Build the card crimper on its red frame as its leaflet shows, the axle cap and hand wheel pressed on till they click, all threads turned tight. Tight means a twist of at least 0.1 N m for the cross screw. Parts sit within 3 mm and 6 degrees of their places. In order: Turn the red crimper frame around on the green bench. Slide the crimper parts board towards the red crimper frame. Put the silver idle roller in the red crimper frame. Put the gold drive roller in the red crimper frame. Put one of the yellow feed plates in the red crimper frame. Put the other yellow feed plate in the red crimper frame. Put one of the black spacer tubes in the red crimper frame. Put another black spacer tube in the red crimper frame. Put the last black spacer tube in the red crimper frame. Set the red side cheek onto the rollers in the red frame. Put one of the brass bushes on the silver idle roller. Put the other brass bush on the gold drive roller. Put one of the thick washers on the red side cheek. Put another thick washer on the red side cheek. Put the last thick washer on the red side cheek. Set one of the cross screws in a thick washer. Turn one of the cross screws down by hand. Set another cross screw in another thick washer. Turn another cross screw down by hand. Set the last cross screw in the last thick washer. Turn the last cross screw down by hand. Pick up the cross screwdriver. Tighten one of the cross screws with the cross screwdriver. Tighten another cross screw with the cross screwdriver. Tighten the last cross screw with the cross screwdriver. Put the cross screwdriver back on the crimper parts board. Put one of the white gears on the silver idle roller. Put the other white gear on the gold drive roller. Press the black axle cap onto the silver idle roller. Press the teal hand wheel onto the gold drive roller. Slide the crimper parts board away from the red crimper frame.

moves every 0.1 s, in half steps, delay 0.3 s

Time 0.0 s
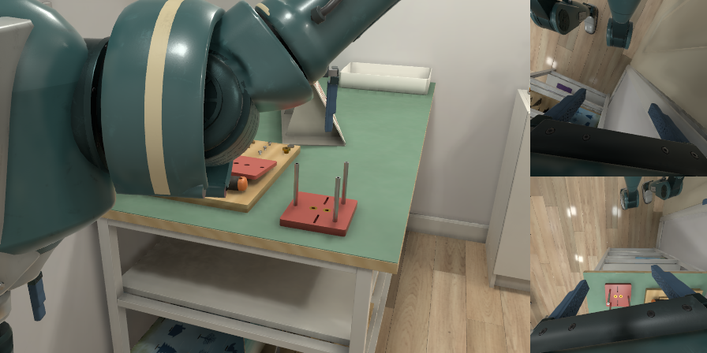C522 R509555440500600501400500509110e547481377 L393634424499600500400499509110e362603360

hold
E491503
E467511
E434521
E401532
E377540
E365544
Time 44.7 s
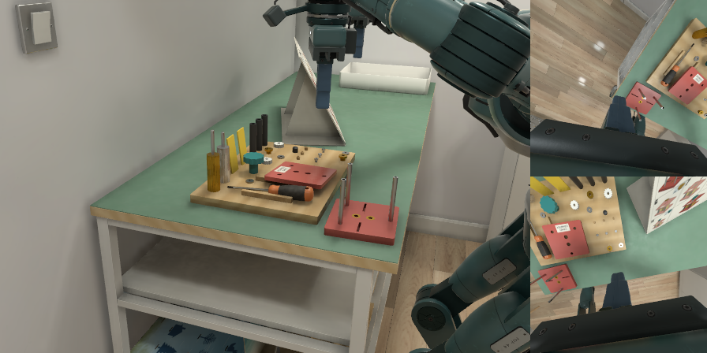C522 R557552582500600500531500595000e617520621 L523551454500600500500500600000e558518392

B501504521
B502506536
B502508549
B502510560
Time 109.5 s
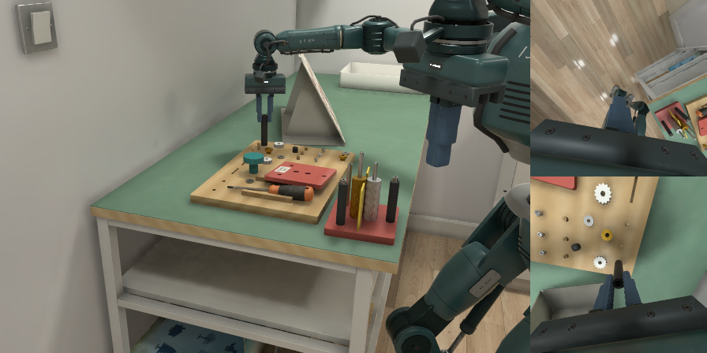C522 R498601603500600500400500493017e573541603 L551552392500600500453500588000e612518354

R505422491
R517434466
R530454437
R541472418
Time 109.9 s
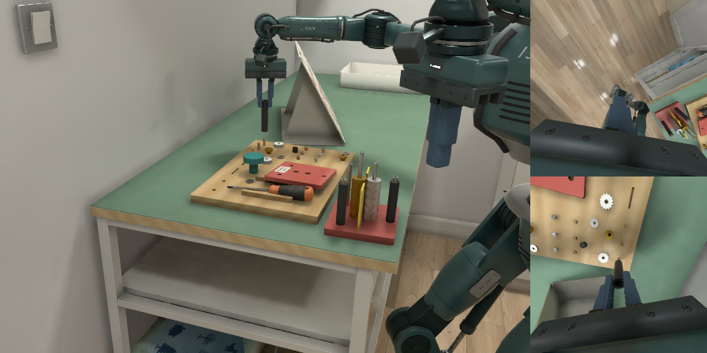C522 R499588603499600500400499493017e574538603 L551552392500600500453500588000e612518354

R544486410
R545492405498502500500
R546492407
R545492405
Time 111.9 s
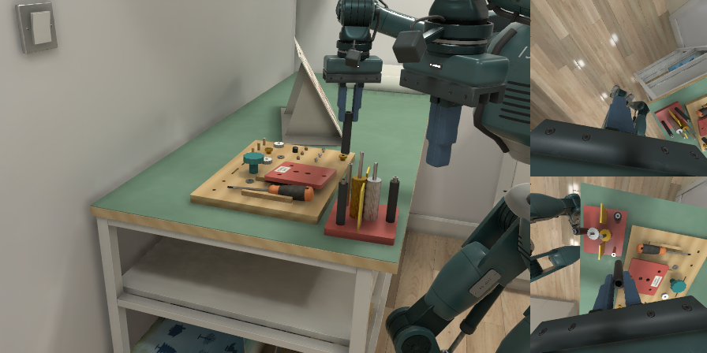C522 R543573509499600500400499495017e556524585 L551552392500600500453500588000e612518354

R498502502500502500500
hold
R500500500
hold
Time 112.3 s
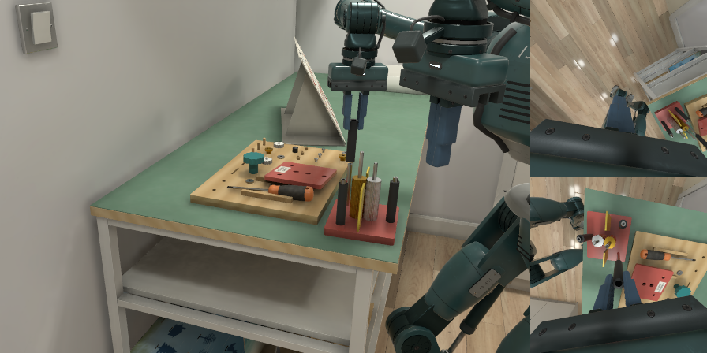C522 R545576507500600499400500495017e553525581 L551552393500600500453500589000e612518354

R500504500
R502506498
R502508500
R500508500
R500508500
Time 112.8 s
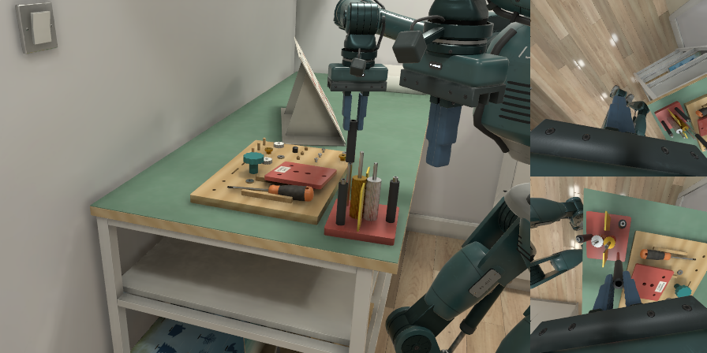C522 R545576507500600500400500495017e553525581 L551552392500600500453500588000e612518354

R500508500
R500508500
R500508500
hold
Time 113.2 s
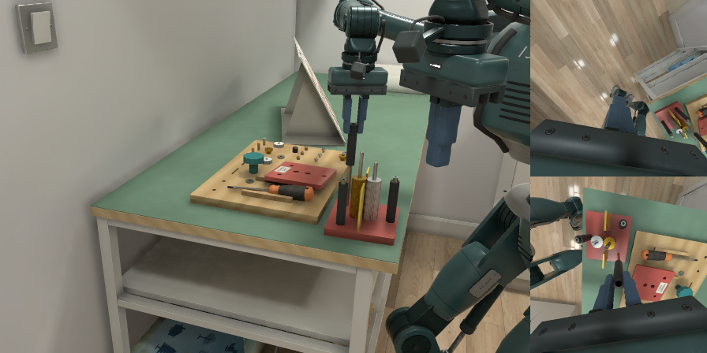C522 R545578506500600500400500495017e553526581 L551552392500600500453500588000e612518354

hold
hold
R500528500 L482500542500508500500
R500556500 L462502584500516500500
R500568502 L453502603500520500500
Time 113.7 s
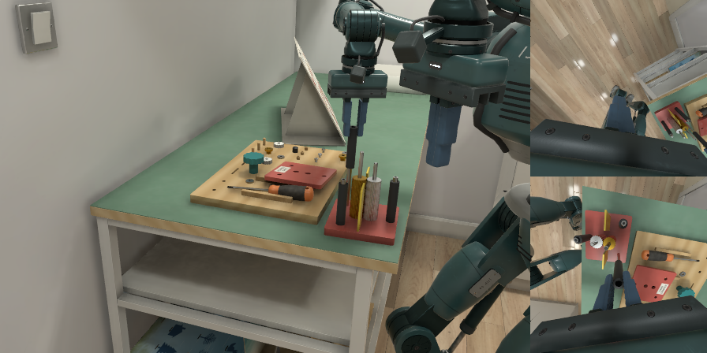C522 R545579506500600500400500495017e552526581 L551552392500600500453500588000e612518354

R500566500 L455502603500520500500
R500560500 L457500600500520500500e427468559
R500556500 L455502601500520500500e430470565
R500540500498500500500 L455502601500518500500e432478569
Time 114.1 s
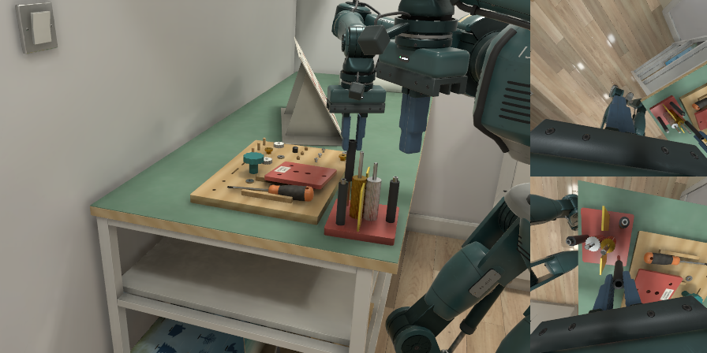C522 R545589506500600500400500495017e551531581 L545552407500600500462500593000e601513360

R500524500498500500514 L455502601502518500500e435484574
L455502601502520502500
R500496500 L455500601502520502500
R500468500e502480498 L455500601500520502500
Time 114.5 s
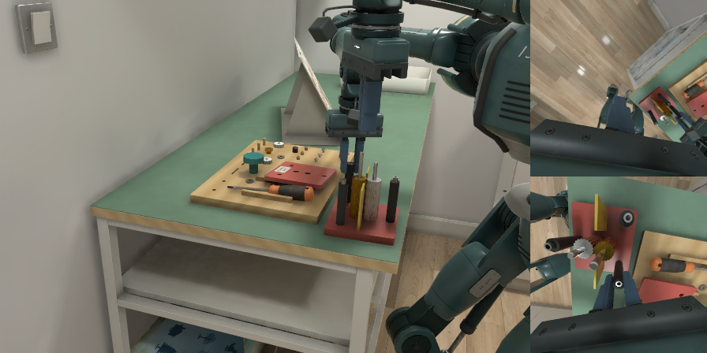C522 R545600506500600500400500496017e551537581 L535552429501600499476501597000e585507374

R498440500e504466500 L455502601500520502500
R498424504e508464503 L455502601500520502500
R495424509500504500469e513462507 L458502592500518500500
R488432517500526500500e517466512 L475500557
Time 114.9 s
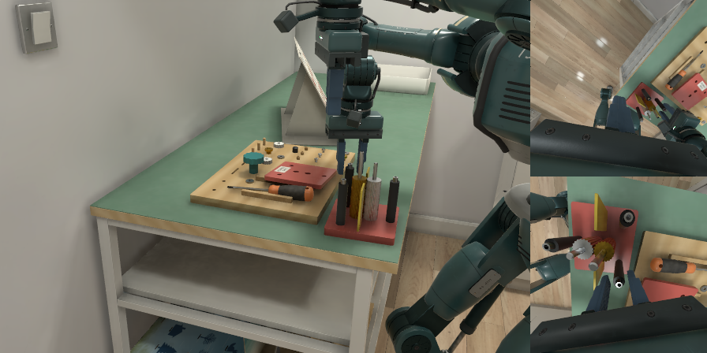C522 R545599506500600499400500496031e551536581 L525552451501600500491500600000e572505393

R482442524500550500500e517478514 L492500517502502502500
R479450530502566498500e520482522 L498498498
R473452537502572498500
R472452541500574500500
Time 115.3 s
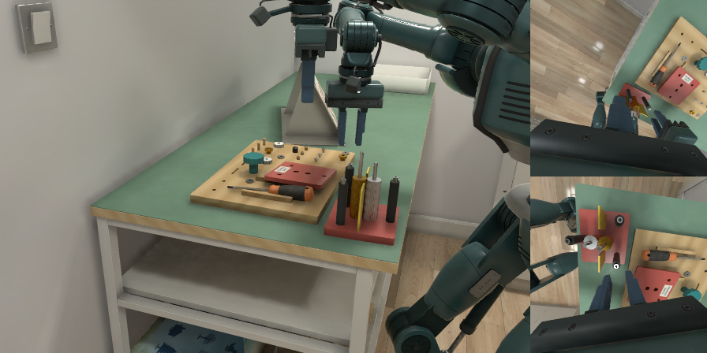C522 R543583509499600499400499504020e554528583 L517553469501600499503501600000e564507412

R472450541500576502500
R472450541500576500500
R470450541500576500500
R470450541502576500500e519480512
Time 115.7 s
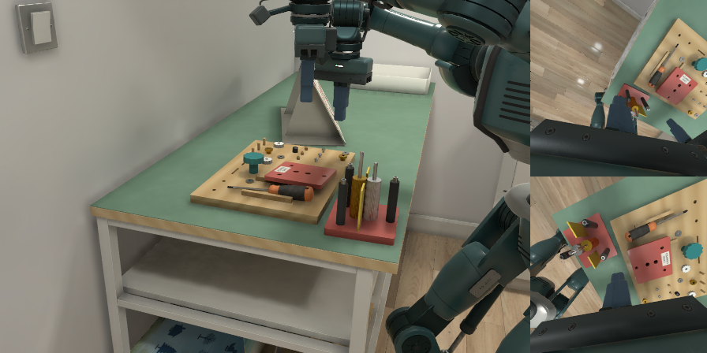C522 R538572516500600499415500553000e559524588 L517553469500600500503500600000e564507411

R470450541502576500500e519478510
R472450541500574500500e517482508
R473454539500570500500e513484505
R484472524502544500500
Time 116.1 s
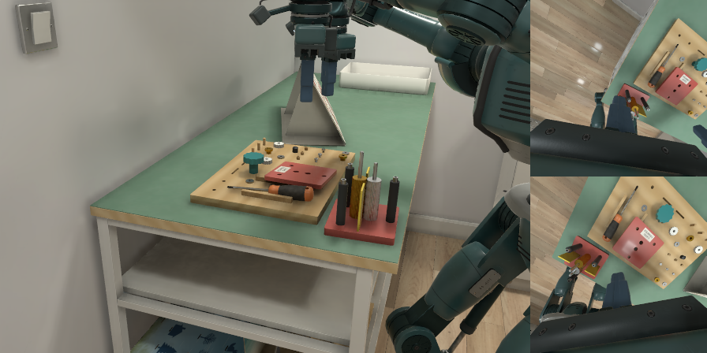C522 R532561525500600499458501591000e563521592 L517553469500600500503500600000e564507411

hold
R498500500
hold
R500500500500500500500 B500500499
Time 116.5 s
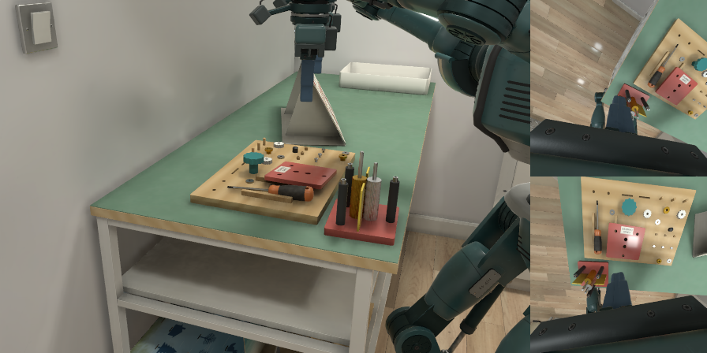C522 R527552533500600499504501600000e566518593 L517552469500600500503500600000e564507411

B500501491
B501503475
B502505457
B503507444
